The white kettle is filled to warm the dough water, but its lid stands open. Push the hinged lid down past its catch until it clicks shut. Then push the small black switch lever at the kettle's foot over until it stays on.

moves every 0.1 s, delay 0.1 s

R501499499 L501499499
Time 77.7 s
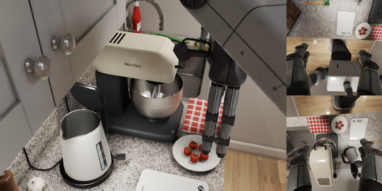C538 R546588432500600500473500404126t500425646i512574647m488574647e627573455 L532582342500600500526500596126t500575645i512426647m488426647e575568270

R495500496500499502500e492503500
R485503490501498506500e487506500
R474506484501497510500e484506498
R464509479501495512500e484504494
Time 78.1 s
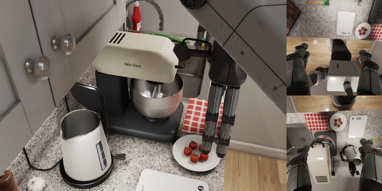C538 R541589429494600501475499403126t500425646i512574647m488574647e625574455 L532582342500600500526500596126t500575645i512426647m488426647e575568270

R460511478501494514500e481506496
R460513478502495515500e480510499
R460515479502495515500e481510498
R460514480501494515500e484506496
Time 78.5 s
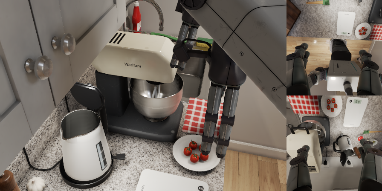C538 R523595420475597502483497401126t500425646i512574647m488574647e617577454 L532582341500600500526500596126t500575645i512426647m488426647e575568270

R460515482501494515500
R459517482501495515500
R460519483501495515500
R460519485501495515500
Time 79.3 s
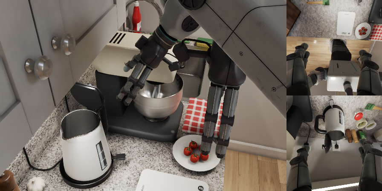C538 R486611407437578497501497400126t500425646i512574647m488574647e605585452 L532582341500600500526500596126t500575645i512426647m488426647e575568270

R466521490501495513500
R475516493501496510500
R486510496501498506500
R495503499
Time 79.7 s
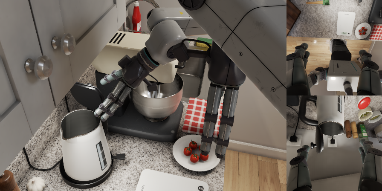C538 R472620403426567494508500400126t500425646i512574647m488574647e599590451 L532582341500600500526500596126t500575645i512426647m488426647e575568270

R501498500500500501500
hold
hold
hold
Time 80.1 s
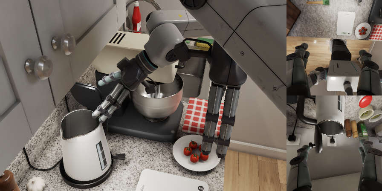C538 R472620402425566494508500400126t500425646i512574647m488574647e598591451 L532582341500600500527500596126t500575645i512426647m488426647e575568270

hold
R502498500
hold
hold
hold
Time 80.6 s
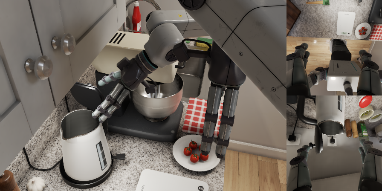C538 R472620403425566494508500400126t500425646i512574647m488574647e598591451 L532582341500600500526500596126t500575645i512426647m488426647e575568270

R501498498
R497497491
R493497482
R490500474e485500477
R488504468
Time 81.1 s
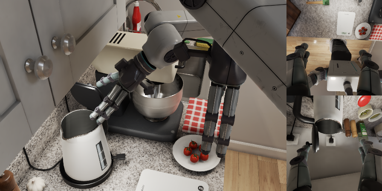C538 R470619399425566494508500400126t500425646i512574647m488574647e596590448 L532582342500600500527500596126t500575645i512426647m488426647e575568270

R487511466
R488517469
R490522473
R492525479
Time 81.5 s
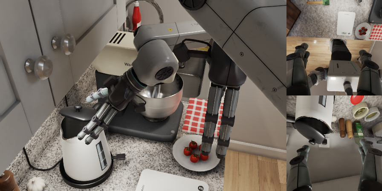C538 R464624385425566494508500400126t500425646i512574647m488574647e589591437 L532582341500600500526500596126t500575645i512426647m488426647e575568270

R495524486
R498522491
R500518496
R501514499
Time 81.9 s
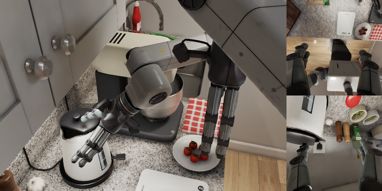C538 R461635378425566494508500400126t500425646i512574647m488574647e585595432 L532582341500600500527500596126t500575645i512426647m488426647e575568270

R502511501
R502510501
hold
R501508502
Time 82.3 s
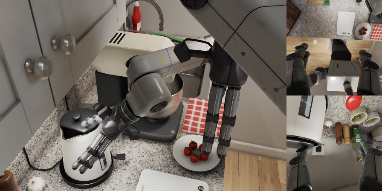C538 R461639378424565495508501400126t500424645i512574647m488574647e584595432 L532582341500600500526500596126t500575645i512426647m488426647e575568270

hold
R501505502t500503501
R502503502
R506492504496501498500t500504502
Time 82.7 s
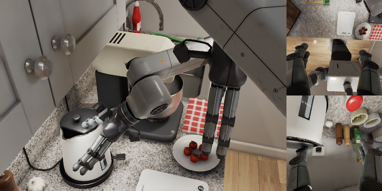C538 R461640378424565496508502400126t500423645i512574647m488574647e584595432 L532582341500600500526500596126t500575645i512426647m488426647e575568270

R513480507495502497500
R525472513495503496500t500502501
R537476516495504496500t500499500
R539498517496504496500t500498499e521487523
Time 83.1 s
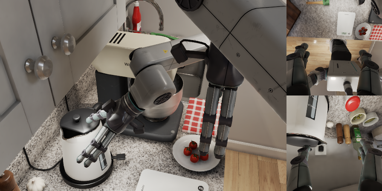C538 R466634381427568495505498400126t500427646i512574647m488574647e588592436 L531582341500600500527500596126t500575645i512426647m488426647e575568270

R534521516496504495500
R523538513496504495500
R515546510496505495500
R508549506497505495500
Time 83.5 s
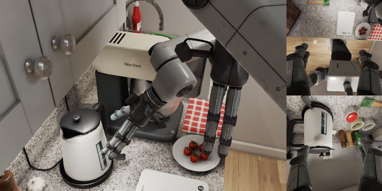C538 R480640387430572495499492400126t500425645i512574647m488574647e596589446 L532582341500600500526500596126t500575645i512426647m488426647e575568270

R505547503497504495500
R503549502496504495500
R500547502496504496500e485518497
R498540502497503496500e486515494
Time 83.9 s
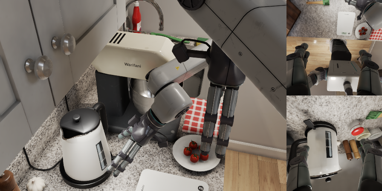C538 R482662389436576495491487401126t500425645i512574647m488574647e593594447 L532582341500600500526500596126t500575645i512426647m488426647e575568270

R498528500498502497500e488513494
R500514500e493510499
hold
hold
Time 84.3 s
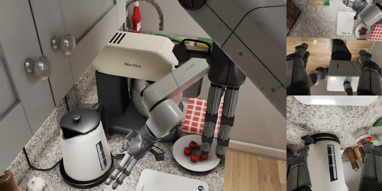C538 R481676389439579495487484402126t500425645i512574647m488574647e589598446 L532582341500600500527500596126t500575645i512426647m488426647e575568270

hold
hold
L501499500
R500502499
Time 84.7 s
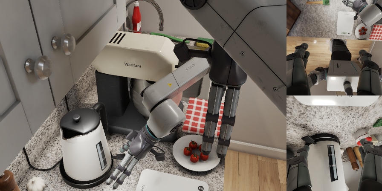C538 R481676390439579495487484402126t500425645i512574647m488574647e589598446 L532582341500600500527500596126t500575645i512426647m488426647e575568270

R501508497
R501512496
R501512498
R501511500
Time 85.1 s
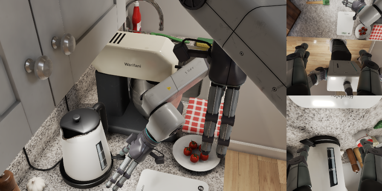C538 R481679389439579495487484402126t500425645i512574647m488574647e588600445 L532582341500600500526500596126t500575645i512426647m488426647e575568270

R502509500
R502508500
hold
hold
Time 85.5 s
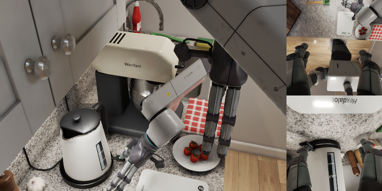C538 R481683388439579496487485402126t500424645i512574647m488574647e586601444 L532582341500600500527500596126t500575645i512426647m488426647e575568270

R501498500
hold
R503493499t500501501
R507483498
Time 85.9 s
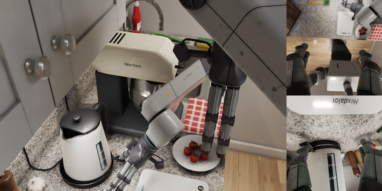C538 R481683388439579495487484402126t500424645i512574647m488574647e586601444 L532582341500600500527500596126t500575645i512426647m488426647e575568270

R515470496t500501500
R526461494
R535458491
R541460489t500499500e525473505
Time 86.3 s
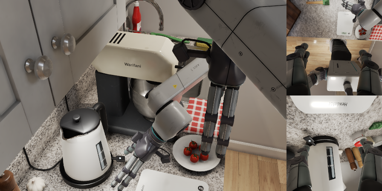C538 R487673387439579495487484402126t500426646i512574647m488574647e592595446 L532582341500600500526500596126t500575645i512426647m488426647e575568270

R539468490
R533475491
R523485494
R511492497
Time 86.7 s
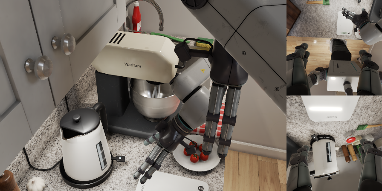C538 R503659383438579495487484402126t500424646i512574647m488574647e602584449 L532582341500600500527500596126t500575645i512426647m488426647e575568270

R503498499
hold
hold
hold
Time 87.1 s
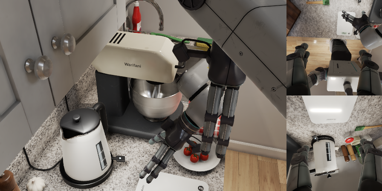C538 R505657382439579495487484402126t500424646i512574647m488574647e604583449 L532582341500600500526500596126t500575645i512426647m488426647e575568270

hold
hold
hold
hold
